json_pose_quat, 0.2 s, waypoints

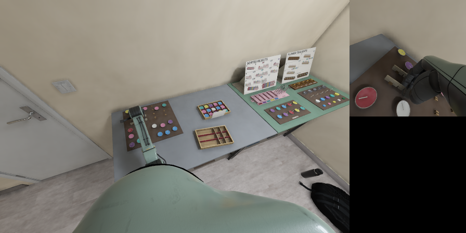R 717 58 880, 0 0 -100, 100 0 0, 0, tips 19 47 148, 30 63 150, 8 63 150, -13 49 71. Base. Head -20 52. Camera 101 -26 1635, 58 -21 -79, -34 -94 0
{"arm": {"position": [0.717, 0.058, 0.880], "rotation": [0.001, -0.706, -0.708, -0.001], "gripper": 0.000, "thumb": [0.019, 0.047, 0.148], "index": [0.030, 0.063, 0.150], "middle": [0.008, 0.063, 0.150], "ring": [-0.013, 0.049, 0.071]}, "base": [0.000, 0.000, 0.000], "head": [-0.350, 0.906]}

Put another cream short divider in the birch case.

{"arm": {"position": [0.717, 0.058, 0.889], "thumb": [0.021, 0.059, 0.144], "index": [0.029, 0.058, 0.148], "middle": [0.007, 0.055, 0.146], "ring": [-0.014, 0.050, 0.068]}, "head": [-0.348, 0.907]}
